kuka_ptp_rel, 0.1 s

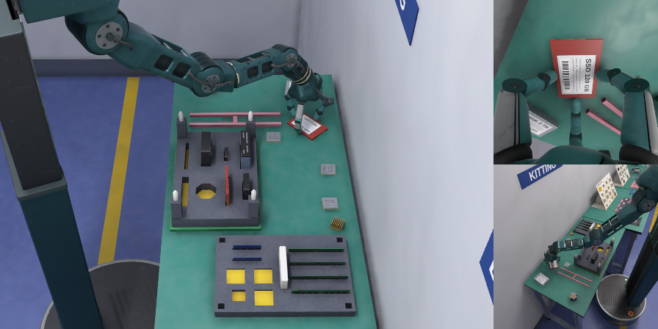R joints -12 40 46 -19 -49 -150, 642 90 19, 0 0 -100, -98 18 0, 64, tips 0 -42 152, 39 23 152, -28 16 151. Torso joints 731. Base. Camera -120 -1226 1351, 29 64 -71, 92 -40 1

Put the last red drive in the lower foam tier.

PTP_REL {A1 -0.03, A2 -0.06, A3 0.37, A4 0.06, A5 -0.30, A6 -0.09}
GRIP(45.9)
SET_thumb({thumb_x 0.0, thumb_y 1.5, thumb_z -0.2})
SET_index({index_x -1.8, index_y -1.3, index_z -0.2})
SET_middle({middle_x 1.7, middle_y -1.5, middle_z -0.2})
